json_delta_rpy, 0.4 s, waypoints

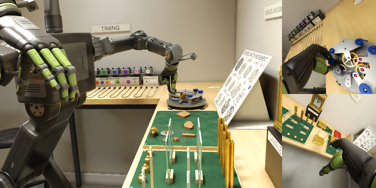R 349 -457 255, 0 0 -100, 100 0 0, 96, tips 15 -12 123, 21 106 124, 4 106 125, -13 107 122, -28 104 102. L 352 444 69, 0 0 -100, 48 -87 0, 24, tips 15 -28 124, 24 -66 125, 7 -67 125, -10 -40 66, -21 -39 59. Base. Camera 683 -835 344, -36 91 -21, 93 35 -5

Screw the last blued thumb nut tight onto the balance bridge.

{"right": {"position": {"x": 0.4, "y": -0.3, "z": -0.3}, "rotation": {"roll": 0.1, "pitch": 0.1, "yaw": 0.0}}, "left": {"position": {"x": 0.6, "y": -0.3, "z": -0.7}, "rotation": {"roll": -0.2, "pitch": -0.3, "yaw": -3.7}, "grip": 0.04, "thumb": {"thumb_x": 0.0, "thumb_y": -5.0, "thumb_z": 0.0}, "index": {"index_x": -1.0, "index_y": 5.0, "index_z": 0.0}, "middle": {"middle_x": 0.0, "middle_y": 5.0, "middle_z": 0.0}, "ring": {"ring_x": 0.0, "ring_y": 0.0, "ring_z": 0.1}, "little": {"little_x": 0.3, "little_y": 0.1, "little_z": -0.6}}, "base": {"forward": 0.1, "left": 0.0, "turn_left": 0.0}}
